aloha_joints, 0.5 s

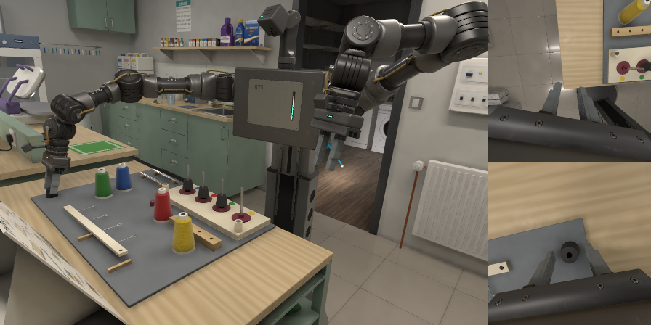R joints 93 44 -124 47 -53 17 -67, 659 -577 39, 25 -5 -97, -20 -98 0, 54. L joints 136 48 -122 123 -69 19 -46, 473 310 266, 19 -10 -98, -48 -88 0, 30. Torso joints 775. Base. Camera 1160 506 476, -82 -49 -30, -53 85 4
[2.378, 0.844, -2.122, 2.147, -1.198, 0.328, -0.798, 0.27, 1.627, 0.763, -2.159, 0.818, -0.921, 0.299, -1.162, 0.49, 0.775, 0.000, 0.000, 0.000]

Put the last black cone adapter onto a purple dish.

[2.378, 0.844, -2.122, 2.148, -1.198, 0.328, -0.798, 0.27, 1.605, 0.757, -2.156, 0.805, -0.903, 0.299, -1.161, 0.49, 0.775, 0.000, 0.000, 0.000]
